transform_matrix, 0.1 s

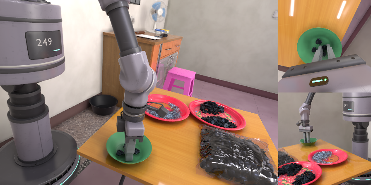R 544 -83 17, 0 0 -100, 51 -86 0, 19. Camera 668 -460 426, -27 86 -43, 93 35 12
matrix: 0.861 0.509 -0.004 0.544 0.509 -0.861 -0.001 -0.083 -0.004 -0.001 -1.000 0.017; gripper: 0.019

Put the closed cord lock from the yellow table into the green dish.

matrix: 0.862 0.508 -0.003 0.544 0.508 -0.862 -0.001 -0.083 -0.003 0.000 -1.000 0.023; gripper: 0.033
